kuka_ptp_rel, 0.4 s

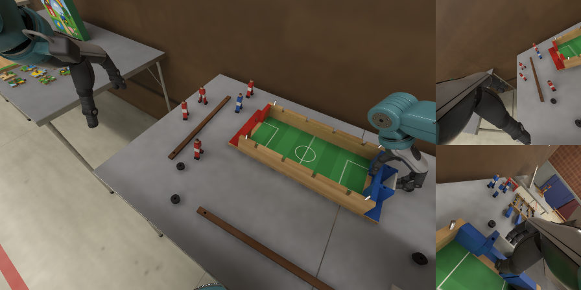R joints 91 52 -105 81 72 -102 153, 478 -449 73, -1 1 -100, -52 -86 0, 43, tips 15 17 124, 21 75 125, 4 75 125. L joints 86 59 -49 131 70 -102 61, 448 244 319, -3 0 -100, -100 0 3, 96, tips 15 12 123, 21 -106 124, 4 -106 125. Torso joints 268. Base. Camera 160 6 557, 63 5 -77, 8 -100 0

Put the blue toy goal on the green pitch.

R: PTP_REL {A1 -0.24, A2 -0.07, A3 -0.01, A4 -0.14, A5 -0.09, A6 0.22, A7 0.04}
R: GRIP(48.0)
R: SET_thumb({thumb_x -0.2, thumb_y -13.8, thumb_z 1.2})
R: SET_index({index_x 0.1, index_y 9.4, index_z 1.1})
R: SET_middle({middle_x 0.0, middle_y 6.4, middle_z 0.4})
